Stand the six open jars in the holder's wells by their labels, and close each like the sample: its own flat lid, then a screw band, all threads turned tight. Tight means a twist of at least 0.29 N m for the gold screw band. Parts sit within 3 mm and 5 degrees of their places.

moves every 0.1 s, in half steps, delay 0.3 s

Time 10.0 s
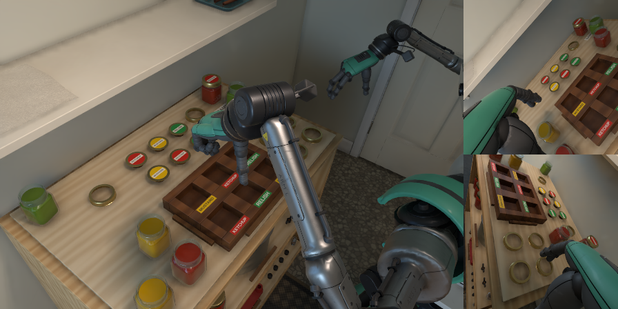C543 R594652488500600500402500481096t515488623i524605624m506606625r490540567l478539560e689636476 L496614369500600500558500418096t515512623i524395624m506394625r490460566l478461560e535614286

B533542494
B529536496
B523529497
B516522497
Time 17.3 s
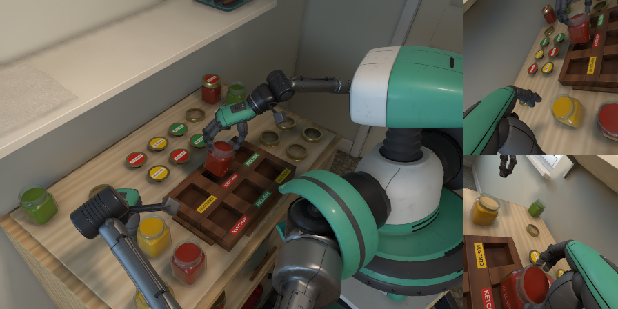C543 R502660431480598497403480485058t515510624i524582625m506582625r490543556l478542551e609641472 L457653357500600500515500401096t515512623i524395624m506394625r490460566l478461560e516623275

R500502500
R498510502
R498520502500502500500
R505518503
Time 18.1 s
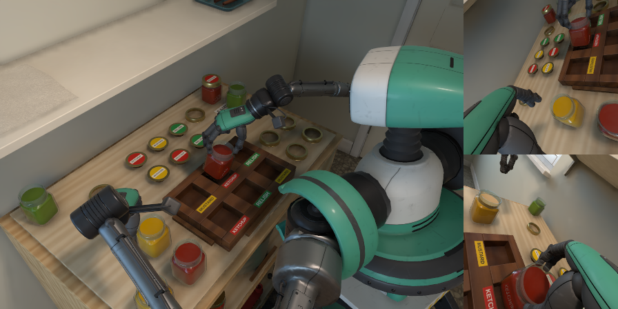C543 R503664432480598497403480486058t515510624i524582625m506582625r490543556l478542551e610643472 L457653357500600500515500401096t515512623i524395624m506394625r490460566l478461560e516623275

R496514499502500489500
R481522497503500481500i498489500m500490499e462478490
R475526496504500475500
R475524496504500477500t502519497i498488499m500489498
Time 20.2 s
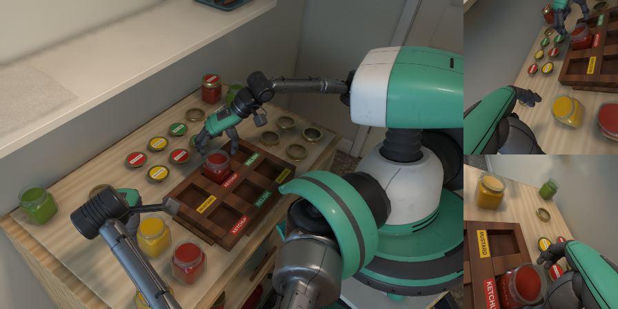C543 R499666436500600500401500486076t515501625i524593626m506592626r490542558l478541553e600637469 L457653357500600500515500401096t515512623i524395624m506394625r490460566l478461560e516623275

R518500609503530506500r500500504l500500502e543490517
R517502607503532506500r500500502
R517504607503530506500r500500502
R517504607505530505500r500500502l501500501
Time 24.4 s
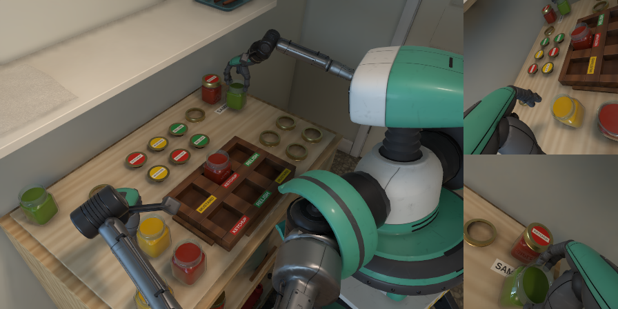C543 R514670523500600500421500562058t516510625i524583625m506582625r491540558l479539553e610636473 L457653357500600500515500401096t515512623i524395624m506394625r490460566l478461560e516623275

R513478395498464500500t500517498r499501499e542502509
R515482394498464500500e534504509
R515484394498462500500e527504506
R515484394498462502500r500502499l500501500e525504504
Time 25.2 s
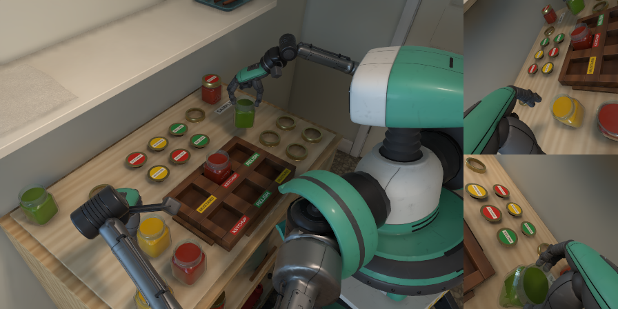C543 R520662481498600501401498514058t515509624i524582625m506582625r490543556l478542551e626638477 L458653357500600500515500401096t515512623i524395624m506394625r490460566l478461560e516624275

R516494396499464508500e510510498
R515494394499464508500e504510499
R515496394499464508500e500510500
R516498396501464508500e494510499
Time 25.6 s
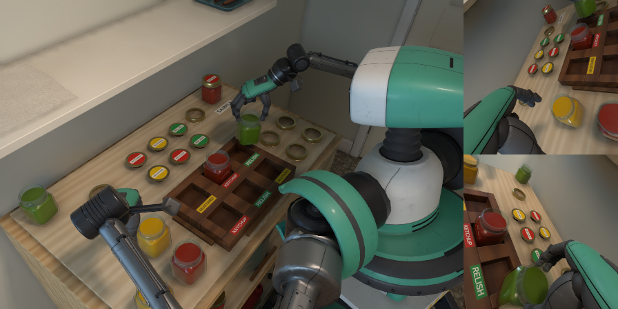C543 R523660457491600499402491484058t515509624i524582625m506582625r490543556l478542551e630640477 L458653357500600500515500401096t515512623i524395624m506394625r490460566l478461560e516623275

R512496399504464510500e488508498
R508498397504464510500e477508496
R502498400504464510500e467506495
R496498412503468508500e461504494
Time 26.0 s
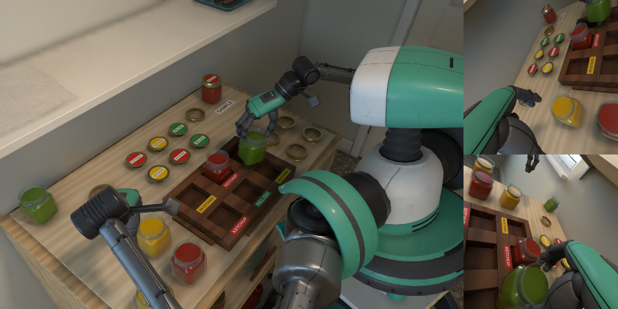C543 R525660435485599499410486459058t515509624i524582625m506582625r490543556l478542551e629643476 L458653357500600500515500401096t515512623i524395624m506394625r490460566l478461560e516623275

R492500426501474506500t502518498e461502494
R492498451501482506500
R495498470501490504500
R498498486500496502500
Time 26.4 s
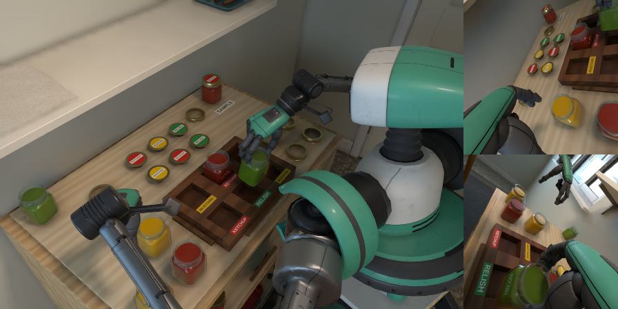C543 R524660419481598497421483442058t515509624i524582625m506582625r490543556l478542551e621644475 L458653357500600500515500401096t515512623i524395624m506394625r490460566l478461560e516623275

Rt501517498
R500500500
hold
R502502500
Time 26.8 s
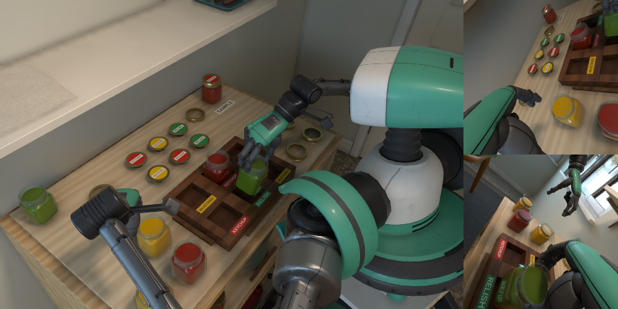C543 R523660415479598497424482438058t516509624i524582625m506582626r490543556l478542551e618644474 L458653357500600500515500401096t515512623i524395624m506394625r490460566l478461560e516623275

R502514498503498504500
R500526498505498507500
R506524501
R512512502t500517499
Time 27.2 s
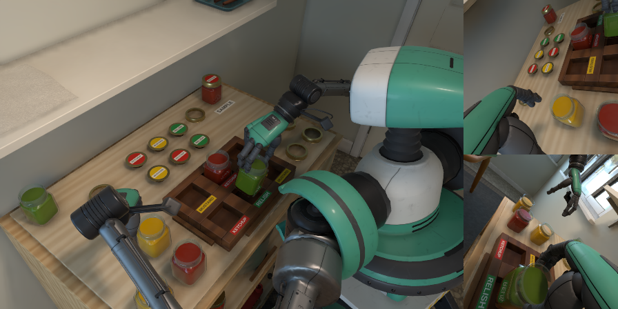C543 R523662415478598498424482437058t516509624i524582625m506582626r490543556l478542551e619645474 L458653357500600500515500401096t515512623i524395624m506394625r490460566l478461560e516623275

R519504503
R520502501
R508506501501500496500
R494514499502500489500t500519498i499490499m500492498
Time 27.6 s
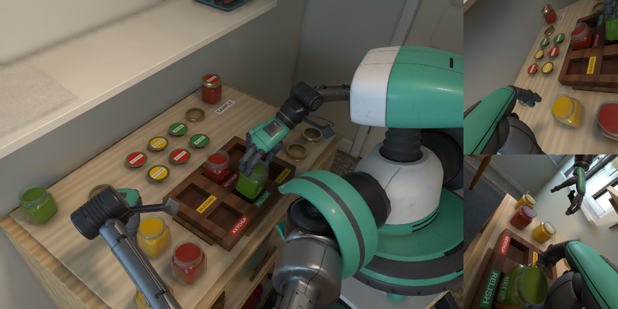C543 R525664415476597499425481437058t516509624i524582625m506582626r490543556l478542551e622647475 L458653357500600500515500401096t515512623i524395624m506394625r490460566l478461560e516623275

R481522497503500481500t500519498m500491498
R475526496504500475500i499489499
R475526496504500477500t500519498m500490498
R477524496503500481500
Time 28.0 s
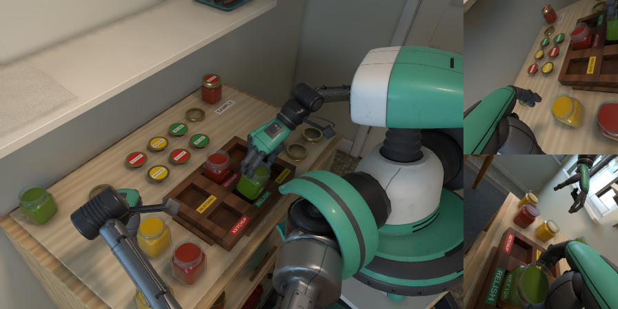C543 R524667415482598500424486437058t516510625i524583625m506582625r490543556l478542551e619646474 L458653356500600500515500401096t515512623i524395624m506394625r490460566l478461560e516623275

R486514498502500489500
R494508499501500496500
hold
hold
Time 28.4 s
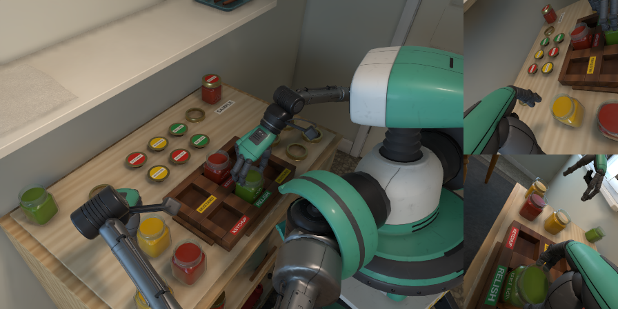C543 R520672415496600502423498437058t515510625i524582625m506582625r490543556l478542551e610645472 L458653357500600500515500401096t515512623i524395624m506394625r490460566l478461560e516623275

hold
Rt500510499i500495500m500495499 L492502503500498502500
Rt500501500i500500501m500499500 L485502508501494504500
Rt500499500i500501500m500501500 L470504517501486506500
R502498500t500498500i500502500m500502500 L457506523501478508500
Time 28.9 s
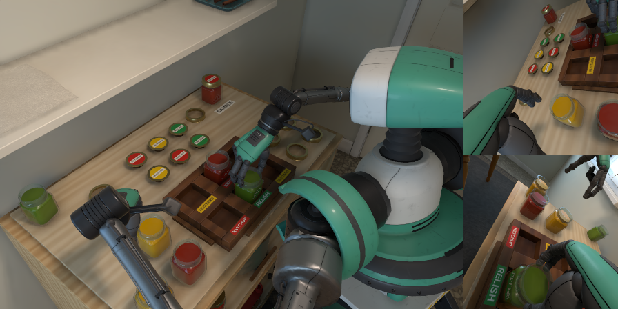C543 R520672415497600502423499437058t515510625i524583625m506582625r490543556l478542551e609645472 L457653357500600500516500401096t515512623i524395624m506394625r490460566l478461560e516623275

R502488500t500498500i500502499m500502500 L444506529504472512500
R503478504t500498500i500503500m500503500 L437506535504468513500
R509468519t500493500i500508500m500508500r500498503l501498502 L433508537506464513500
R519464540t500488500i500512500m500513500r500497504l500499503 L431508540506464513500
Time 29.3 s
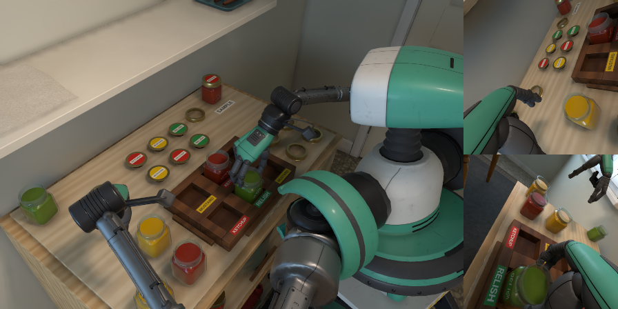C543 R520671414496600502423499437063t515507624i524585625m506584625r490543556l478542551e609644472 L448654362494600501530503405096t515512623i524395624m506394625r490460566l478461560e512621277

R531468566500508498500t500489500i500511500m500512500r500498507l501498506 L431508540507464515500
R542478586498516498500l500500504e570486521 L431508540508466515500
R548484596498520498500r500500504l500499502 L429508538508466515500
R548488598500522498500r500500502l500500502 L429508538508464515500e453512534
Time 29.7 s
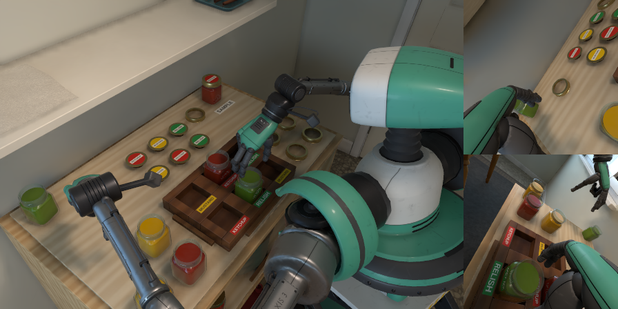C543 R524663422497600502421499438085t515497625i524597625m506596626r490540560l478540554e615642474 L433655370485599502553510416096t515512623i524395624m506394625r490460566l478461560e504618282

R546490598500522498500r500500502 L429508538510464515500
R546492598500520498500r500500502 L429510538512466514500
R546490598500520498500l500500501 L431510538512466512500
R546490598500520498500 L431510538512466512500
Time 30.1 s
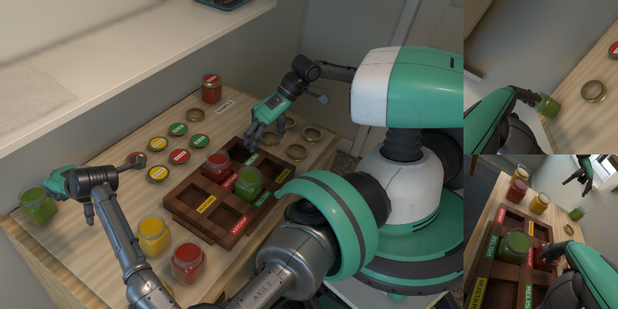C543 R535660445498600501412498453090t515494625i524599626m506599626r490540565l478540558e631641477 L416657379474596504572522434096t515512623i524395624m506394625r490460566l478461560e495620289

R546490598500520498500e558486495 L429510538512466514500
R546490598500522498500l501500501e554484493 L429512536514466514500
R546488598500522498500e545486493 L431512536514466514500
R546490596500520498500e538490494 L433514535514468512500
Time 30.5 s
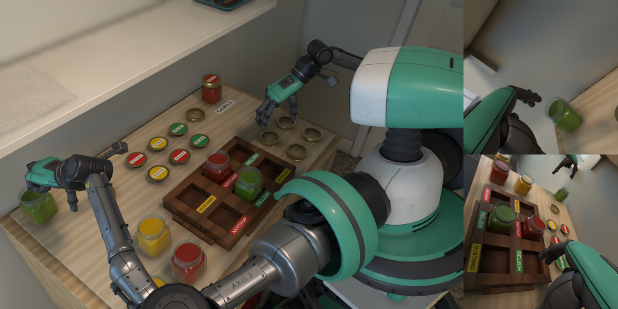C543 R545657466498600501406499466090t515494625i524599626m506599626r490540566l478540559e645640476 L401658387465593506583534456096t515512623i524395624m506394625r490460566l478461560e485626299

R542490586500518498500l500499500 L439512534514470512500
R536492573500516498500 L448510529514474510500
R525494553500512500500 L462506518510482509500
R515498532500506500500 L477504510505490505500
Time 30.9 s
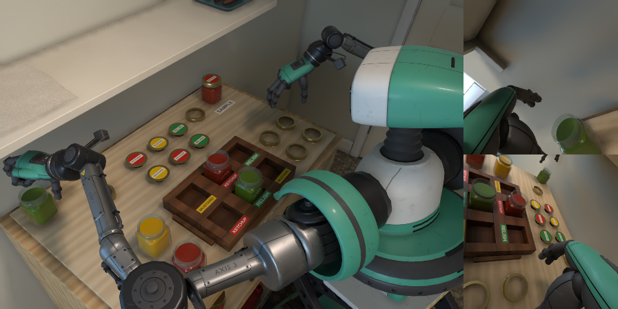C543 R554655483499600500402500479090t515494625i524599626m506599626r490540566l479540559e653638475 L389660394458590507587543476096t515512623i524395624m506394625r490460566l478461560e477633312

R508500513 L488502504
L496502503502498502500
L500502498
hold
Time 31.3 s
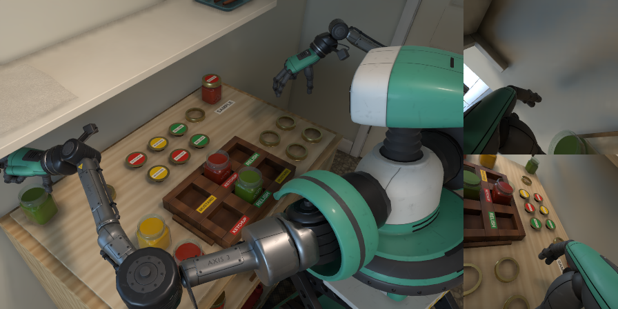C543 R558654491500600500401500485090t515494625i524599626m506599626r490540566l478539559e655637474 L383661397454588507587547486096t515512623i524395624m506394625r490460566l478461560e474637318

L500504498500500498500t500497501i500506501m500503500
L498514498498500486500t500492501i500511501m500508500
L498526498496500474500t500488501i500514501m500512500
L498536500494500464500t500488501i500512500m500512500
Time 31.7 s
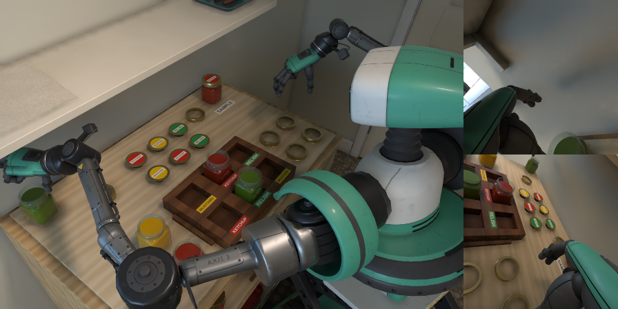C543 R558654491500600500401500485090t515494625i524599626m506599626r490540566l478539559e655637474 L383661397454588507587547486096t515512623i524396625m506394625r490460566l478461560e474637318

L496542501494500461500t500488500i500511500m500512500
L494542501493500459500t500488500i500511500m500512500
L496540501494500461500t500489500i500505500m500511500
L498532500495500468500t500495500i500504500m500505500
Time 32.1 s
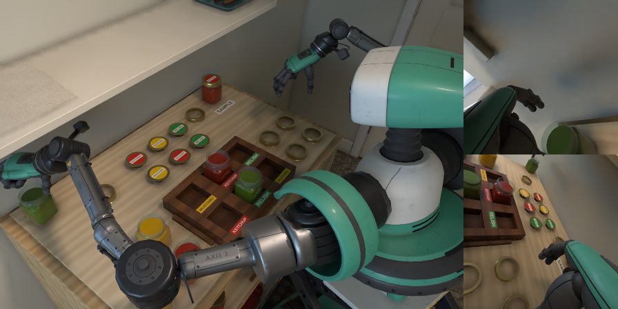C543 R558654491500600500401500485090t515494625i524599626m506599626r490540566l478539559e655637474 L383669396479598503597521485069t515496625i524414626m506410625r490460566l478461560e472638325

L498524500497500480500t500501500i500501500m501500500
L500516500498500490500t501488499i499510499m500505499r500500498l501499499
L500508500t502474496i499517498m500512497r500500497l501500497
Lt503464493i498521497m499517496
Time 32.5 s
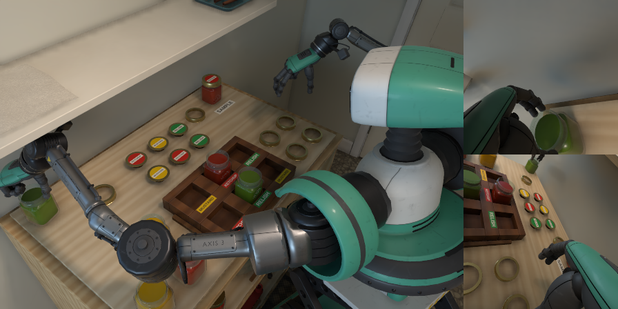C543 R558654491500600500401500485090t515494625i524599626m506599626r490540566l478539559e655637474 L383674396499600500599501485060t515491625i524416626m506416625r490460566l478461560e471639336

Lt503466494i498519498m500515497r500500497l501500497
Lt503468494r500500497l501499497
Lt503472495i499516498m500513498
L500502500t503477497i499513498m500510498r500500497l500500498
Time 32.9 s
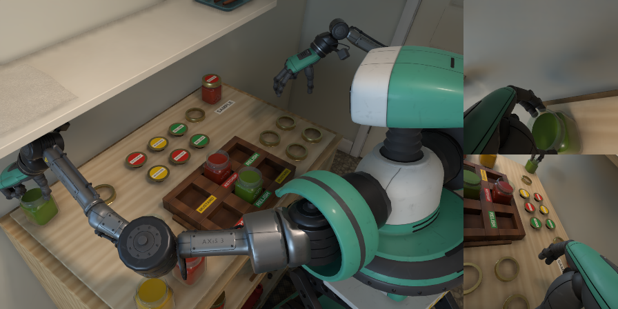C543 R558654491500600500401500485090t515494625i524599626m506599626r490540566l478539559e655637474 L383675396500600500599500485057t514490624i524418625m506418625r490460563l479461557e471639336

L502494502t503480498i499512499m500508499r500499497l500500498
L504486501500502502500t503482498i499511499m500507499l500500498
L513482504501508508500t503483498i499510499r500499498l500499498
L527484506502516514500t502484499m500506499r500499498l500499498
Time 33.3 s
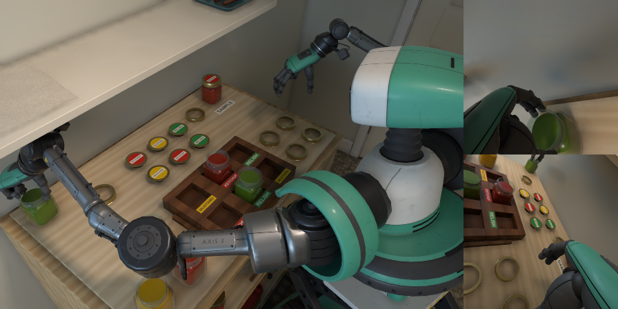C543 R558654491500600500401500485090t515494625i524599626m506599626r490540566l478539559e655637474 L383675396500600500599500485057t514490624i524419625m506418625r490460559l479460554e471639336

L546488511505522519500t501485499
L563488516507526521500t501484499i499511499m500507499r500499499l500499499
R502502500 L581482523507532517500t501481498i499512499r500499499
L590474530504534512500t501479498m500508499
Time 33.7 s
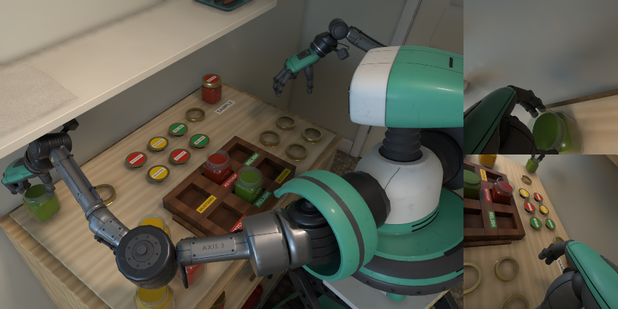C543 R558654491500600500401500485090t515494625i524599626m506599626r490540566l478539559e655637474 L388672398491600502596509475058t516491624i524418626m506418625r490459557l478459552e472639327

L595472537503536504500r499499499
L596476541500536498500
L596478545497536494500
L595482547497536492500t501481498m500507498r500499500
